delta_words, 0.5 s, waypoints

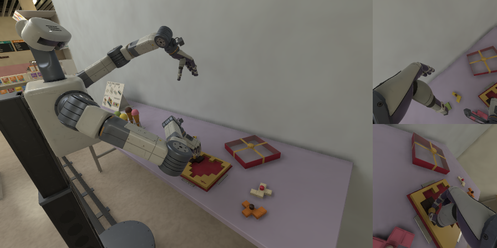R -17 580 804, 0 100 0, 96 0 -28, 5, tips 15 33 124, 16 60 125, 7 45 63, -10 43 56, -22 42 51. L -12 178 955, 0 100 0, -78 0 -63, 96, tips 15 12 123, 21 -106 124, 4 -106 125, -13 -107 122, -28 -104 102. Base. Camera 622, -5 43 90, 99 11 0

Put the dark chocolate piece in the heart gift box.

R down 4 tipaway 0 open 4t500498500i500502500m500500500r500500500l500500500 L right 0t500500500 B500500500
